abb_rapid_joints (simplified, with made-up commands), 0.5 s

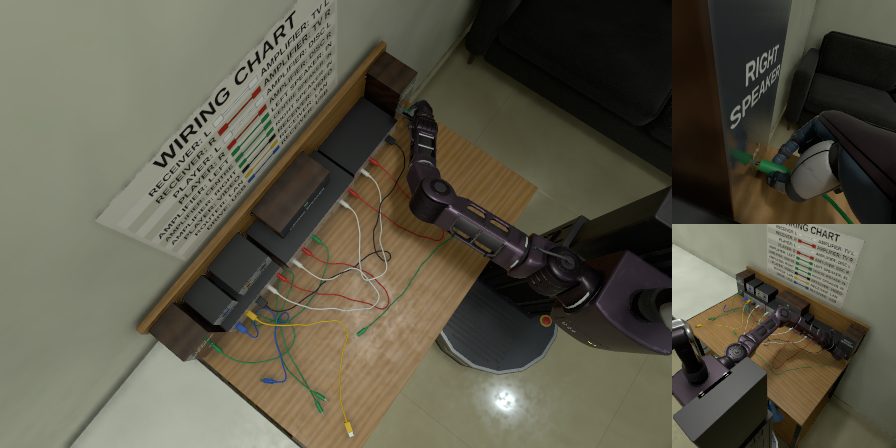R joints 107 80 103 77 87 17 -147, -202 -693 42, -3 -49 -87, -100 6 0, 0, tips 13 31 104, 17 49 105, 5 38 53, -8 36 47, -19 35 43. Torso joints 557. Base. Camera 462 -471 1240, -19 -15 -97, -61 79 0
MoveAbsJ [106.6,79.9,103.0,76.5,87.4,16.6,-147.0], v10, fine, tool0;
g_MoveTo 0.2;
Set_thumb [13.5,30.7,103.8];
Set_index [16.5,49.3,104.8];
Set_middle [4.9,37.7,52.8];
Set_ring [-8.4,35.9,47.4];
Set_little [-18.5,35.2,42.9];
Set_torso [556.8];
Set_base [0.0,0.0,0.0];

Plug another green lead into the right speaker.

MoveAbsJ [105.8,80.5,104.0,74.3,82.8,16.6,-142.3], v20, fine, tool0;
Set_thumb [19.3,54.7,91.8];
Set_index [18.8,25.3,92.7];
Set_middle [4.9,37.8,52.8];
Set_ring [-8.5,36.0,47.3];
Set_little [-18.3,35.2,42.8];
Set_base [-0.1,-0.1,0.0];
